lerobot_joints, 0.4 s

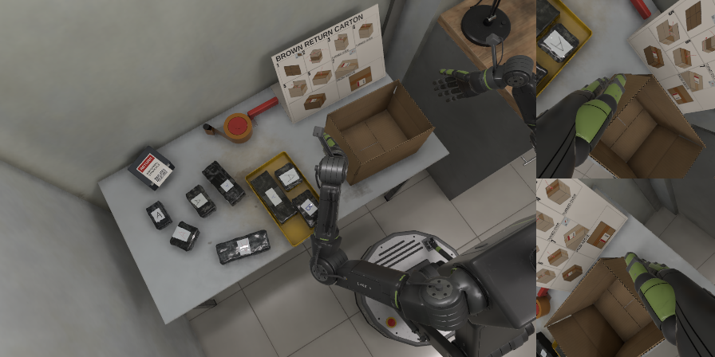R joints 44 32 -14 107 63 -98 119, 533 -154 336, 21 91 -36, 43 -42 -80, 28, tips 55 104 74, 26 141 100, 4 153 102, -17 145 98, -40 123 85. L joints 46 32 -18 106 65 -96 121, 533 139 337, 18 -92 -36, -43 -40 81, 30, tips 55 -104 74, 27 -144 96, 4 -153 102, -18 -145 98, -40 -123 85. Torso joints 457. Base. Camera 214 516 1482, 28 -8 -96, -48 -87 -6
{"right_j1.pos": 43.5, "right_j2.pos": 31.8, "right_j3.pos": -14.5, "right_j4.pos": 106.6, "right_j5.pos": 62.7, "right_j6.pos": -97.8, "right_j7.pos": 119.5, "right_grip.pos": 29, "right_thumb_x.pos": 55.3, "right_thumb_y.pos": 103.7, "right_thumb_z.pos": 74.4, "right_index_x.pos": 26.3, "right_index_y.pos": 140.8, "right_index_z.pos": 100.3, "right_middle_x.pos": 4.5, "right_middle_y.pos": 153.0, "right_middle_z.pos": 102.3, "right_ring_x.pos": -17.2, "right_ring_y.pos": 144.7, "right_ring_z.pos": 97.9, "right_little_x.pos": -39.9, "right_little_y.pos": 122.6, "right_little_z.pos": 85.4, "left_j1.pos": 45.8, "left_j2.pos": 32.4, "left_j3.pos": -18.3, "left_j4.pos": 105.5, "left_j5.pos": 64.8, "left_j6.pos": -96.1, "left_j7.pos": 120.8, "left_grip.pos": 31, "left_thumb_x.pos": 55.1, "left_thumb_y.pos": -103.9, "left_thumb_z.pos": 73.9, "left_index_x.pos": 26.7, "left_index_y.pos": -143.8, "left_index_z.pos": 96.3, "left_middle_x.pos": 4.4, "left_middle_y.pos": -153.0, "left_middle_z.pos": 101.9, "left_ring_x.pos": -17.6, "left_ring_y.pos": -144.7, "left_ring_z.pos": 97.7, "left_little_x.pos": -39.7, "left_little_y.pos": -123.1, "left_little_z.pos": 85.4, "t1.pos": 457.2, "forward.pos": 0.0, "left.pos": 0.0, "turn_left.pos": 0.0}

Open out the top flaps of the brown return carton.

{"right_j1.pos": 53.1, "right_j2.pos": 27.8, "right_j3.pos": -26.0, "right_j4.pos": 105.4, "right_j5.pos": 58.9, "right_j6.pos": -101.4, "right_j7.pos": 131.4, "right_grip.pos": 29, "right_thumb_x.pos": 55.2, "right_thumb_y.pos": 103.6, "right_thumb_z.pos": 74.4, "right_index_x.pos": 26.5, "right_index_y.pos": 143.5, "right_index_z.pos": 96.7, "right_middle_x.pos": 4.3, "right_middle_y.pos": 152.5, "right_middle_z.pos": 102.0, "right_ring_x.pos": -17.3, "right_ring_y.pos": 144.0, "right_ring_z.pos": 98.7, "right_little_x.pos": -39.9, "right_little_y.pos": 123.3, "right_little_z.pos": 84.7, "left_j1.pos": 54.2, "left_j2.pos": 27.6, "left_j3.pos": -26.2, "left_j4.pos": 102.4, "left_j5.pos": 61.5, "left_j6.pos": -101.1, "left_j7.pos": 127.8, "left_grip.pos": 31, "left_thumb_x.pos": 55.6, "left_thumb_y.pos": -103.6, "left_thumb_z.pos": 74.1, "left_index_x.pos": 26.6, "left_index_y.pos": -144.1, "left_index_z.pos": 96.9, "left_middle_x.pos": 4.7, "left_middle_y.pos": -153.2, "left_middle_z.pos": 102.6, "left_ring_x.pos": -17.5, "left_ring_y.pos": -144.7, "left_ring_z.pos": 97.9, "left_little_x.pos": -39.8, "left_little_y.pos": -123.0, "left_little_z.pos": 85.5, "t1.pos": 457.0, "forward.pos": 0.1, "left.pos": 0.1, "turn_left.pos": 0.0}
